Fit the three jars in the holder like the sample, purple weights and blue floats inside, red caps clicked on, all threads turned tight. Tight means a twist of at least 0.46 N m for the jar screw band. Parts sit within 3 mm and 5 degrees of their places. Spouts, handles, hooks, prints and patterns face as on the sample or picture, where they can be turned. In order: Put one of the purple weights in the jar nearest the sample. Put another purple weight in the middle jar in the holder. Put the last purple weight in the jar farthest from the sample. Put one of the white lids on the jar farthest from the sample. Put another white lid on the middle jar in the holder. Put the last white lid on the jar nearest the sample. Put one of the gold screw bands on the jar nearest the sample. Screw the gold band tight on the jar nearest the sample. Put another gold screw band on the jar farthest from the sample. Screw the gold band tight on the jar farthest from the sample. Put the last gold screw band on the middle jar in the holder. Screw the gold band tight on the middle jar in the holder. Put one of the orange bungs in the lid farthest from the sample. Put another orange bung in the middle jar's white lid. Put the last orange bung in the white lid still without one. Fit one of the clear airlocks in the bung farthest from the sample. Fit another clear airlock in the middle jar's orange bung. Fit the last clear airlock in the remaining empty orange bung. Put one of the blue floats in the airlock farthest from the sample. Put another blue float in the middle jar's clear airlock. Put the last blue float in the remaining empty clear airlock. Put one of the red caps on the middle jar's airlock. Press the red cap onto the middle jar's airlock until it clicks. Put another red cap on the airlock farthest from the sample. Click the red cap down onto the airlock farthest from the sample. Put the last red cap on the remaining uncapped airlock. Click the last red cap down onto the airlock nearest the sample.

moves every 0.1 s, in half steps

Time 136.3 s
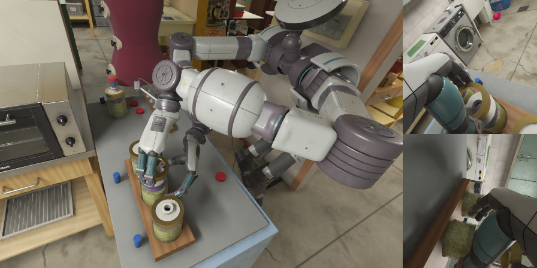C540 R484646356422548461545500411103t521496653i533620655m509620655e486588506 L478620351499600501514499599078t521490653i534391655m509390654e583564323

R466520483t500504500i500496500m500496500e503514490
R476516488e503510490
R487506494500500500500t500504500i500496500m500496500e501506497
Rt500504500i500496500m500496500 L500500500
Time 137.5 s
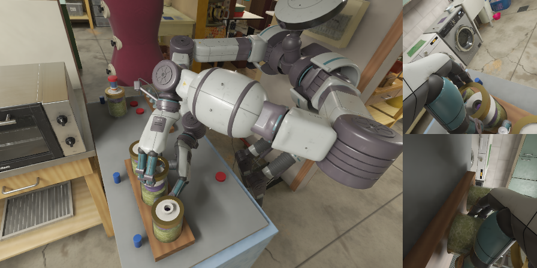C540 R478650353422548461545500411084t522506654i534611655m509610654e486591505 L477620351499600501514499599078t521490653i534391655m509390654e583565323

Rt501521499i499488500m499487499
Rt501530498i499485500m499484498
hold
Rt502530497i499484499m500483497
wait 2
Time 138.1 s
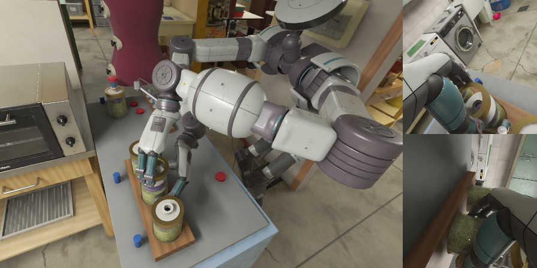C540 R478650353422549460545500411079t522509654i533608654m509607654e486591505 L478620351499600501514499599078t522490653i534391655m509390655e583565323

L499512503
L497526503
R500500500 L495536504497500499500
L497538503
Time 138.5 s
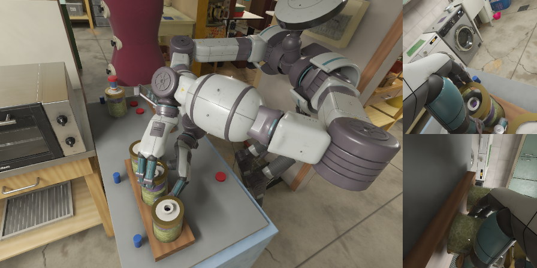C540 R478650353422549461545500411079t522509654i534608654m509607654e486591505 L477626352500600500514500599078t522490653i534391655m509390655e581567323

L499532503
L500522500
L502512499
hold
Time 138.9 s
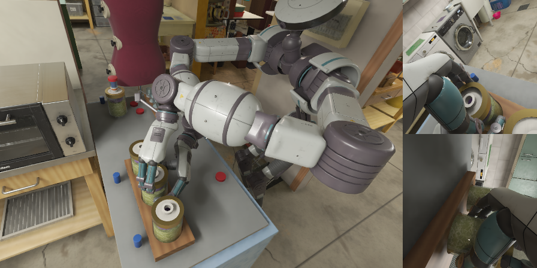C540 R478650353422549461545501411079t522509654i534608654m509607654e486591505 L477630352500600500514500599078t522490653i534391655m509391654e581569323

Lt501473497
hold
L500502500500506500500t501469496i499516499m500515498
L500502500500538500500t501466496i499517500m500517498e535500485
L500502500500574500500t501466495i499517499
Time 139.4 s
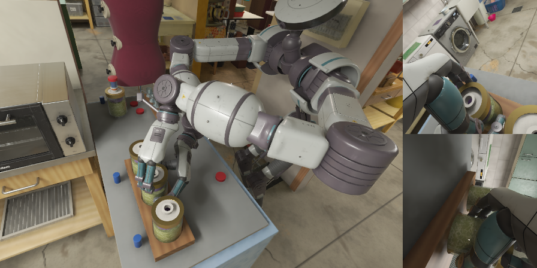C540 R478650353422549461545500411079t522509653i534608654m509607654e486591505 L477630352500600500525500597078t521490653i534391655m509391654e584569322

L503502497501594502500e594508465
L503502497501598502500
L501502497501594502500t502465495
L501504497503592501500e578518479
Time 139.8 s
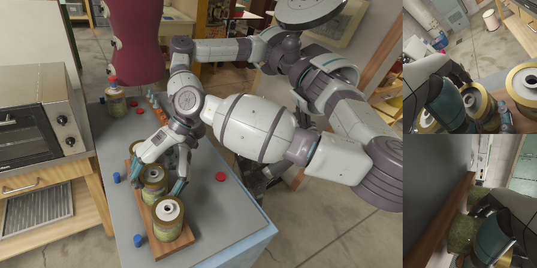C540 R478650353422548461545501411079t522509653i534608654m509607654e486591505 L477630352500600499581500559078t521490653i534392655m509391655e602572315

L501502497503586501500e559508486
L499502498503578501500
Re499500498 L499504498503574501500e528506494
L499504498503572501500
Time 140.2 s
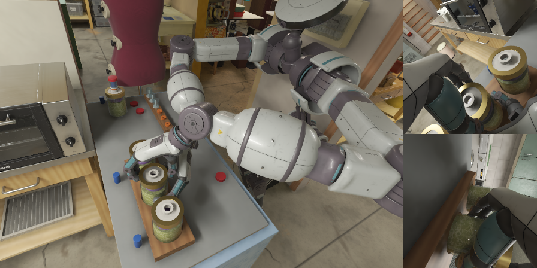C540 R478650353422548461545501411079t522508653i534608654m509607654e486590505 L477630352500600499600500503078t521490653i534392655m509391654e611573313

L499502496503570501500
L497502497503570501500
L497502499500570500500e473506502
L497502499500572500500
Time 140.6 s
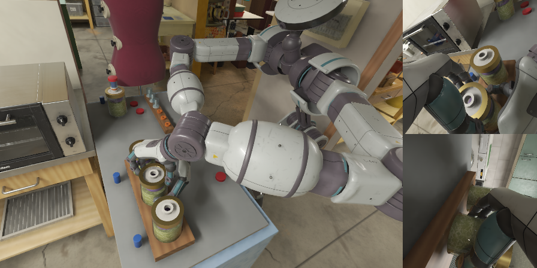C540 R478650353422549461545501411079t522508653i533608654m509607654e486590505 L478630351499600499588500453078t522490653i534392654m509391655e609575313

L496502500502576499500
L496502500502580499500e433512515
L496502500502562499500t501482499i499508500m500508499
Lt499500500i500501500m500501500
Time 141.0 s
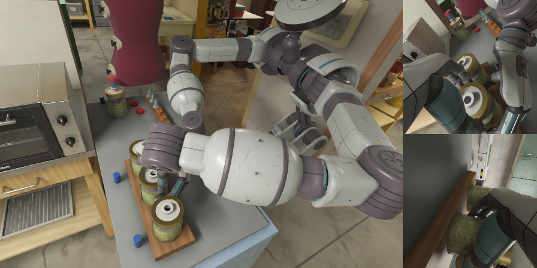C540 R478650353422548461545501411079t522508653i533608654m509607654e486591505 L477630351499600500553501415078t522490653i534391654m509391655e599578315

L498502501500504500500t499501500i500499500m500499500
L500502500500498500500t499500500
Lt499499500i500499500m500499500
Lt499500500i500499500m500499500
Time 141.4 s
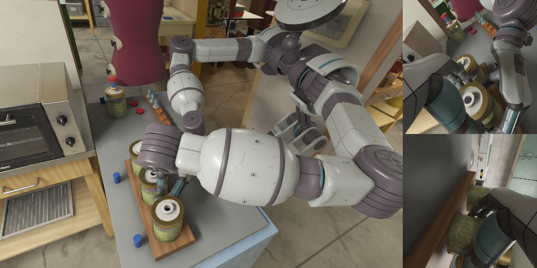C540 R478650353422548461545501411079t522508653i533608654m509607654e486591505 L477631351499600500552501414083t522493653i534390654m509389654e598578316

L498500501t499504500i500495500m500495500
L497500503t499510500i499492500m500492500
L498500505500482500500t499510500
L501500502500450500500t500505500i499497500m500497500
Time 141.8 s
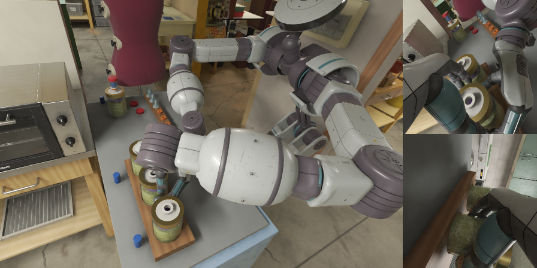C540 R478650353422549461545500411079t522508653i533608654m509607654e486591505 L476631351499600500556500417098t521501653i534382655m510382655e599578315

L502500499500428500500t500499500i500501500m499500500e559486486
L503498501501426502500t500498500m500502500
L501498502501430502500
Rt500531497m499485498 L501502502500432500500m500501500e528488496
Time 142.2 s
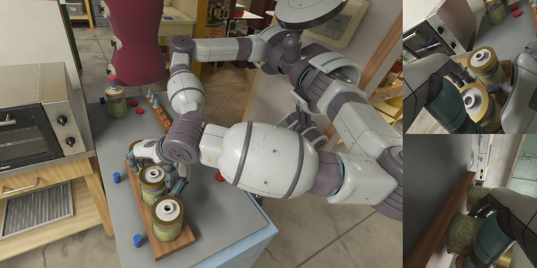C540 R478650353422548461545501411079t522508653i534608654m509607654e486590505 L477631351500600500590500456097t521501653i534383655m509383655e609575313

L500498500499432503500
L500498500499432503500
L500500500499434503500
L500500500498430501500
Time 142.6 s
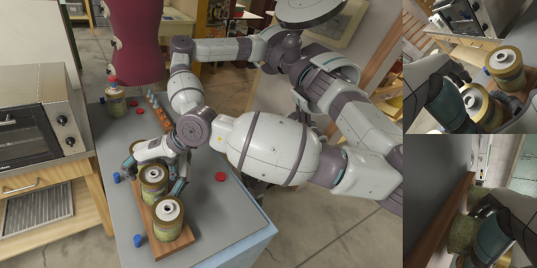C540 R478650353422549461545500411079t521508653i533608654m509607654e486590505 L477631351500600501600500505097t521501653i534383654m509383655e611573313

L500498500498424501500
L499498503498420501500e455486511
L501498502497412499500
L500498500497402499500e414478526
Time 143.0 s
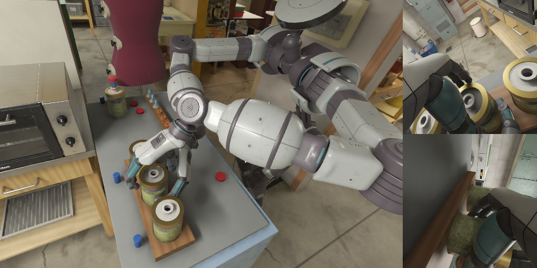C540 R478650353422549461545500411079t521508653i533608654m509607654e486590505 L477631351499600501579500561097t521501653i534383654m509383655e602571315

L498498501497396499500e398472536
L498498501497396499500t500499500i500501500m500501500
L498498501497420497500t500496500i500505500m500504500
L500498500497458497500t500495500i500505500m500505500
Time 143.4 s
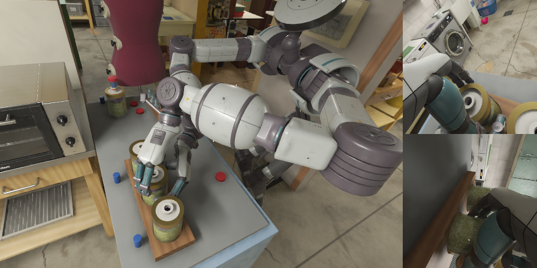C540 R478650353422549460545500411079t521508653i533608654m509607654e486591505 L477631351498600501526499597096t521500653i534384654m509384655e584568322

L503500501497484497500t500495500i500506500m500505500
L503498501t500495500i500506500m500505500
L500498500t500495500i500506500m500505500
L500498500500500500500t500495500i500506500m500505500
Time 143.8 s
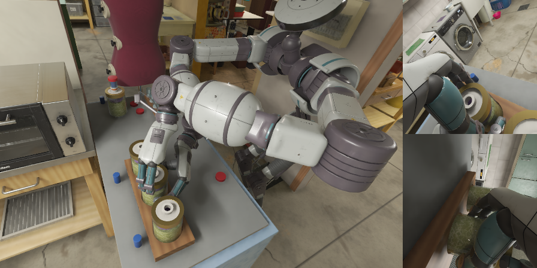C540 R478650353422549460545500411079t521508653i533608654m509607654e486591505 L477631351500600500514500599082t521494653i534392654m509391655e581568323

L500500500t500499500i500501500m500501500
Lt501486500i499507500m500506499
L500500500500528500500t501473499i499513500m500512499e527496488
L500500500500566500500t502465496i499517499m500516497
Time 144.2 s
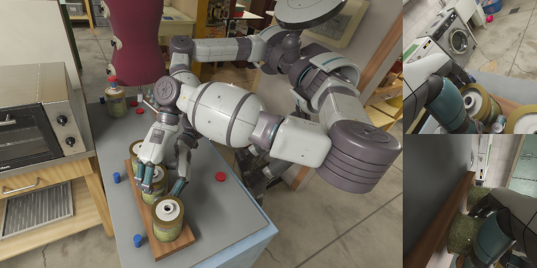C540 R478650353422549460545500411079t521508653i533608654m509607655e486590505 L476631352500600500528500596078t522492653i533394655m509393655e583567322

L502500499502590499500e587508465
L504502499502596499500t502465496i499518499m500517497
L502500499501594502500e591520470
L500502500501592502500
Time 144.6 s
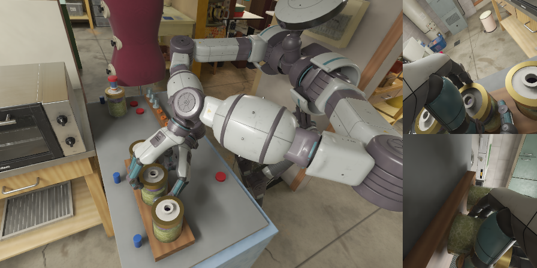C540 R478650353422549461545500411079t521508653i533608654m509607655e486591505 L477631352500600499583500556078t522492653i534394655m509393654e600570316

L500502500503588501500e566512484
L502500499503580501500
L500502500503576501500e534504494
L500502500503572501500
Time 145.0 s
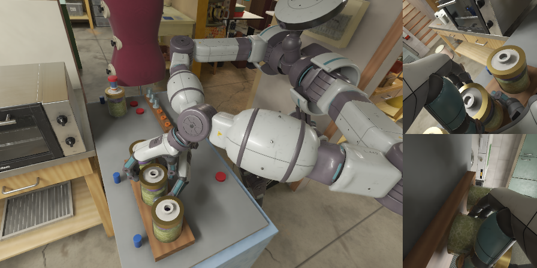C540 R478650353422549461545500411079t521508653i533608654m509607655e486591505 L477631352500600499600500506078t522492653i534394655m509393654e611572313

L500500500502570499500
L499500498502568499500
L497500499502568499500
L498500501502570499500e468510506
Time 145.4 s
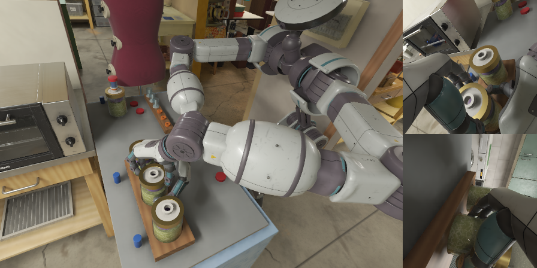C540 R478650353422549461545500411079t521508653i533608654m509607655e486591505 L477631351499600499587500451078t523492654i534394655m509393654e609575313

L498500501502572499500
L498500501502576499500
L498500501502574499500e435508516
L499500503502546499500t500465496
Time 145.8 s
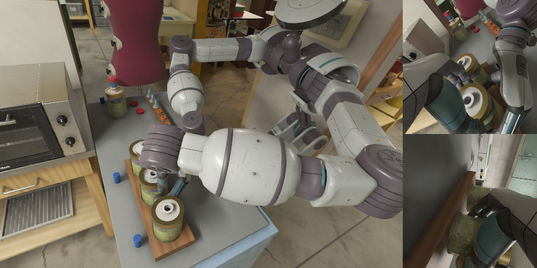C540 R478650353422549461545500411079t521508653i533608654m509607655e486591505 L477631351499600500551501414078t523492654i534394655m509393654e599577315

L499500503499516498500
hold
hold
L500500500500496500500t499475498i499512500m500511499
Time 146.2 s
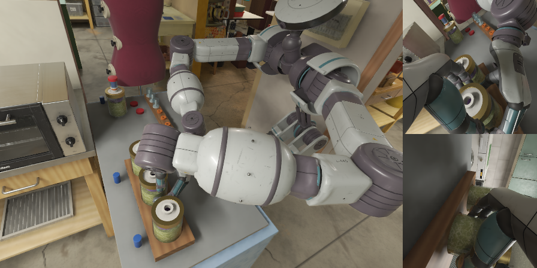C540 R478650353422548461545500411079t521508653i533608654m509607655e486591505 L477631351499600500549500413078t523492654i534394655m509393654e597577316

L498500501500494500500t500493500i500504500m500503500
Lt501500500i500499500m499500500
L500500500500498500500t501500500m500499500
Lt501500500i500499500
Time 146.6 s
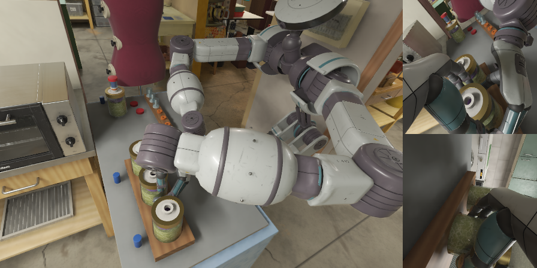C540 R478650353422549460545500411079t521508653i533608654m509607655e486591505 L477631351499600500552500414082t523495653i535393655m509392655e598577316

Rt502530497m500484497 Lt500500501i500499500m500499500
Lt500502500i500496500m500497500
L500500500500494500500t499506500i499491500m500493500
L500500500500466500500t499508499m500492500
L500500500500438500500t499504500m500495500e553488487
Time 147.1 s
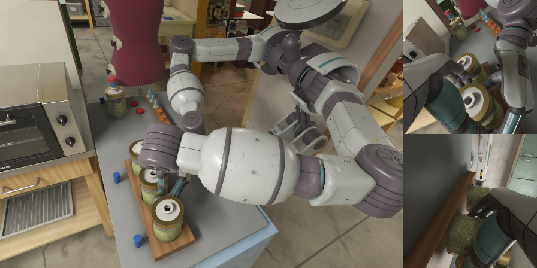C540 R478650353422549460545500411079t521508653i533608654m509607654e486590505 L476631351500600500556500417092t522499654i534386655m510387655e600577315

L503498501500426500500
L503498501501428502500
L500500500499430503500
L500502500499432503500e525486497
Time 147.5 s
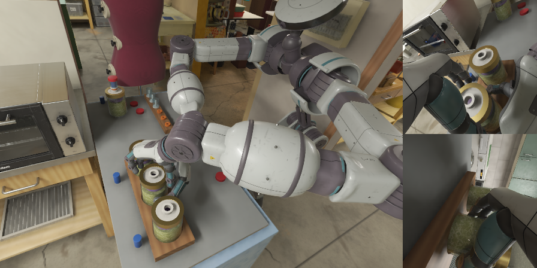C540 R478650353422549460545500411079t521508653i533608654m509607654e486590505 L477631351500600500593500462097t522501654i534384655m509384655e610574313

L500500500501432502500
L501500502501434502500
L501500502498432501500
L498498501498426501500
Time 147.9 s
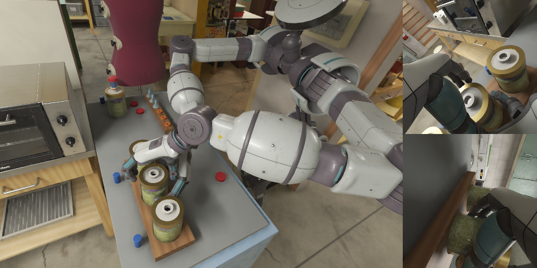C540 R478650353422549461545500411079t521508653i533608654m509607654e486590505 L477631351500600501600500505097t522501654i534384655m509384655e611572313

L498498501498422501500
L498498501497416499500e442480516
L499500503497406499500
L498498501497400499500e407474531
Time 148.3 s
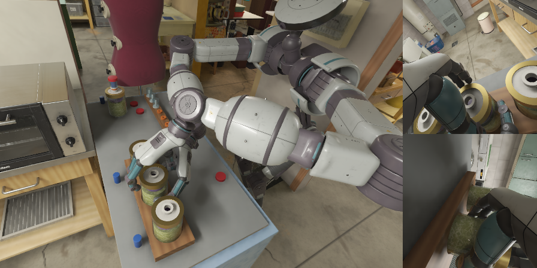C540 R478650353422549461545500411079t521508653i533608654m509607654e486591505 L477631351499600501573499568097t522501654i534384655m509384655e600569316

L498500501497396499500
L500498500497404499500t500499500i500502500m500502500
L501502502497438497500t500496500i500505500m500505500e434490529
L501500502497472497500
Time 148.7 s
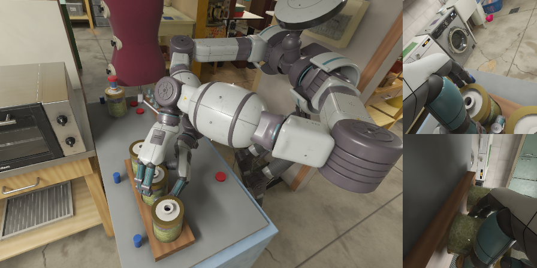C540 R478650353422549461545500411079t522508653i534608654m509607654e486590505 L476631351499600501518499598094t522500654i534386655m509386655e583566322

Lt499497500i500505500m500505500
Lt499497500i500505500m500505500
Lt500497500i500505500m500505500
Li500505500m500505500
Lt500497500i500500501m499500500
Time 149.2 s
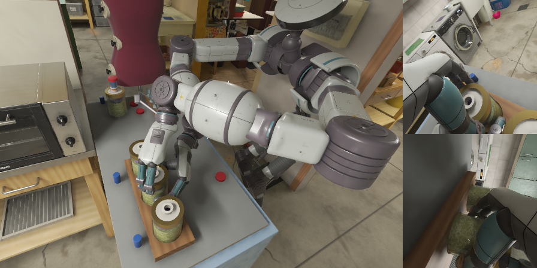C540 R478650353422549461545500411079t522508653i534608654m509607654e486590505 L477631351499600500514500599083t521495654i534392655m509392655e581566323

L500500500500512500500t500499500i500501500m500501500
L500500500500546500500t500486500i499508500m500507499
L500502500500578500500t501474499i499515499m500514498e575510467
L502502499500594500500t501467497i499517499m500517497
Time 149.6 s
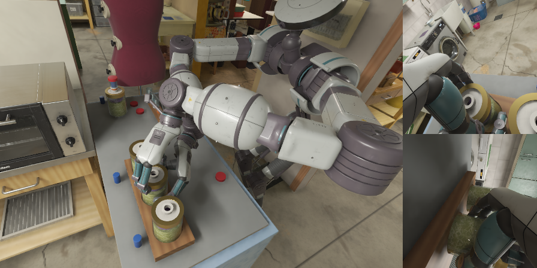C540 R478650353422549461545500411079t522508653i534608654m509607654e486590505 L476631352500600500536500593080t522494654i534394655m509393654e589567320

L502500499503596501500t501467497e594520467
L502500499503594501500t501465496i499517499m500518497
L500500500503590501500t501466496e573520479
L502500499503584501500e555506488
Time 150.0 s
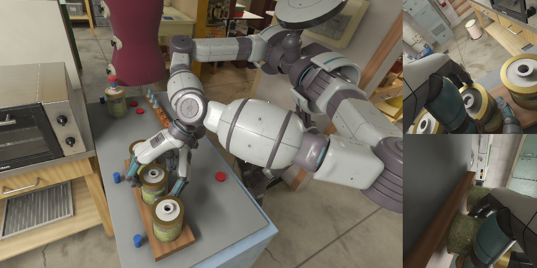C540 R478650353422549461545501411079t522508653i533608654m509607654e486590505 L477631352501600499591500541078t522492654i534395655m509394654e606571314

L501502497503578501500
L500500500503572501500
L499500498503570501500e510508498
L499500498502568499500
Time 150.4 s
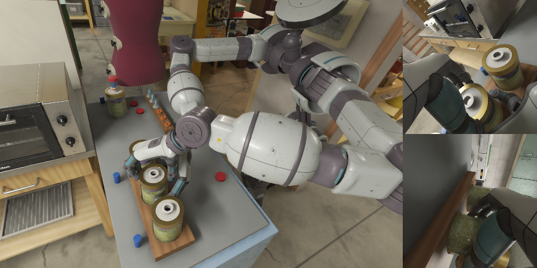C540 R478650353422549461545501411079t522508653i533608654m509607654e487591505 L477631352499600499599500487078t522492654i534395655m509394654e611572313

L499500498502568499500
L497500499502568499500
L497500499502570499500e463510505
L499500498502574499500
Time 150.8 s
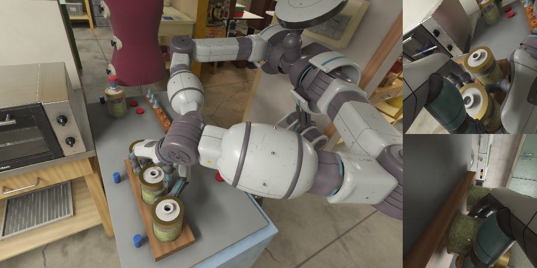C540 R478650353422549461545501411079t522508653i533608654m509607654e486591505 L477631351499600499584500446078t523492654i535395655m509394654e607574314

L498500501501580497500
L498500501501562497500t499466496e445506514
L498498501502528499500
hold
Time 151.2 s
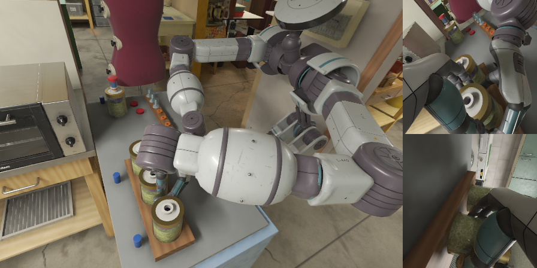C540 R478650353422549461545500411079t521508653i533608654m509607654e486591505 L477632351499600500550501413078t523493653i535395655m509394654e597576316

hold
Lt499468497m500516498
L498498501500498500500t499484500i499508500m500508499
L500500500500494500500t501500500i500499500m500501500
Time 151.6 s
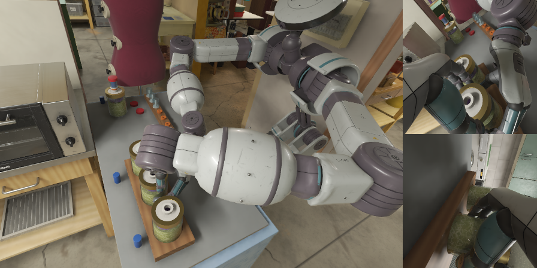C540 R478650353422549461545500411079t521508653i533608654m509607654e486591505 L477631352499600500550501413078t522493654i535395655m509394654e597576316

Lt500501500m500499500
L499500498i500499500
Lt501500500i500499500m500499500
Lt500501500i500499500m500499500
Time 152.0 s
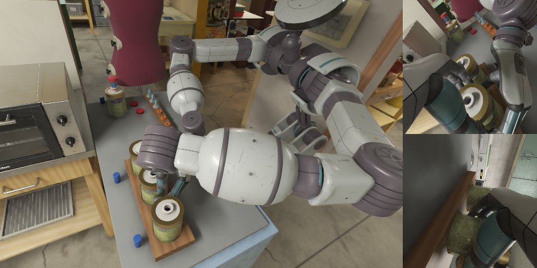C540 R478650353422549460545500411079t521508653i533608654m509607654e486591505 L477631351499600500551501414083t523495653i535392655m509392655e598576316

Lt500504500i499494500m500494500
L500500500500494500500t499508500i499489500m500491500
L500500500500466500500t499506500i499491500m500493500
L500500500500436500500t499502500i499497500
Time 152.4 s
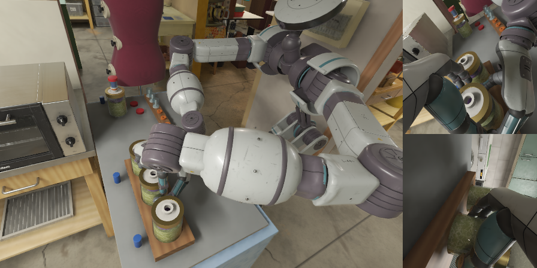C540 R478650353422549460545500411079t521508653i533608654m509607654e486591505 L476632351500600500565500424099t522502653i534382655m509384655e600576315

Re500498500 L503498501500424500500e555482488
L503498501500428500500
L501498502501432502500
L501502502499432503500
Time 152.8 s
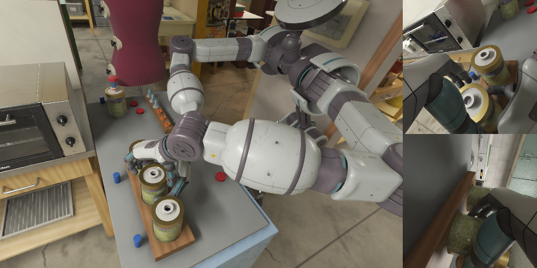C540 R478650353422549460545500411079t521508653i533608654m509607654e486591505 L477631351500600500595500468098t522502653i533383655m509383655e609573313

L500500500498432501500e513484500
L500500500498432501500
L501500502498432501500
L501500502498428501500
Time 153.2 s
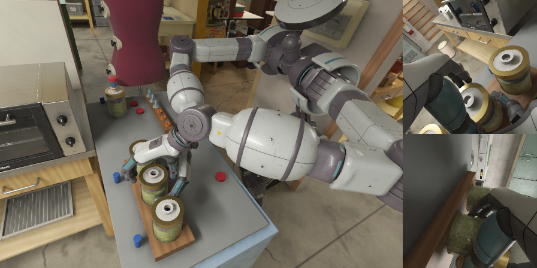C540 R478650353422549460545500411079t521508653i533608654m509607654e486591505 L477631351500600500598500518098t522502653i533383655m509383655e610570313

L500500500498424501500
L500500500498418501500
L498500501498410501500e429480520
L498498501497400499500
